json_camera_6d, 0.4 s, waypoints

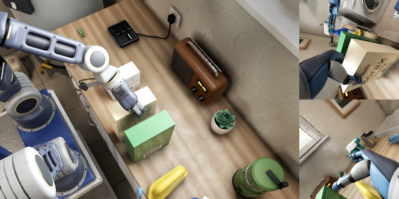R 20 260 678, 37 -86 35, 92 38 -4, 81, tips 13 -10 103, 18 89 104, 3 90 105, -11 90 102. L -55 17 852, 28 22 93, -55 -76 34, 60, tips 12 -5 105, 18 -80 107, 3 -74 106, -10 -75 102. Camera 964, 4 -45 -89
{"right": {"position": [0.020, 0.260, 0.678], "rotation": [0.097, -0.334, -0.937, 0.924, 0.381, -0.041], "gripper": 0.081, "thumb": [0.013, -0.010, 0.103], "index": [0.018, 0.089, 0.104], "middle": [0.003, 0.090, 0.105], "ring": [-0.011, 0.090, 0.102]}, "left": {"position": [-0.055, 0.017, 0.852], "rotation": [-0.787, 0.609, 0.099, -0.548, -0.763, 0.344], "gripper": 0.060, "thumb": [0.012, -0.005, 0.105], "index": [0.018, -0.080, 0.107], "middle": [0.003, -0.074, 0.106], "ring": [-0.010, -0.075, 0.102]}}

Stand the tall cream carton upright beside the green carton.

{"right": {"position": [0.020, 0.260, 0.678], "rotation": [0.096, -0.335, -0.937, 0.924, 0.381, -0.041], "gripper": 0.081, "thumb": [0.013, -0.010, 0.103], "index": [0.018, 0.089, 0.104], "middle": [0.003, 0.090, 0.105], "ring": [-0.011, 0.090, 0.102]}, "left": {"position": [-0.055, 0.010, 0.842], "rotation": [-0.785, 0.612, 0.100, -0.547, -0.759, 0.354], "gripper": 0.081, "thumb": [0.013, 0.011, 0.103], "index": [0.018, -0.088, 0.105], "middle": [0.003, -0.088, 0.105], "ring": [-0.010, -0.088, 0.102]}}
